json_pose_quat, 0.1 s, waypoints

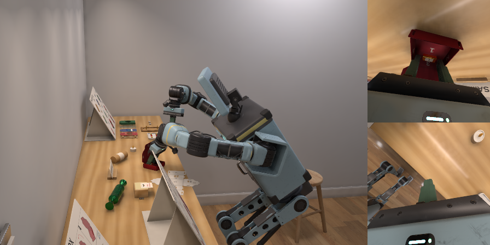R 447 -262 143, 14 21 -97, 83 -55 0, 0. L 585 -47 24, 35 -27 -90, 61 79 -1, 42. Base. Camera 774 1827 789, -18 -94 -28, -98 18 3
{"right": {"position": [0.447, -0.262, 0.143], "rotation": [0.058, -0.874, -0.470, -0.112], "gripper": 0.000}, "left": {"position": [0.585, -0.047, 0.024], "rotation": [0.213, 0.312, 0.923, -0.075], "gripper": 0.042}, "base": [0.000, 0.000, 0.000]}

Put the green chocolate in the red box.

{"right": {"rotation": [0.061, -0.874, -0.469, -0.114]}, "left": {"position": [0.559, -0.024, 0.063]}}
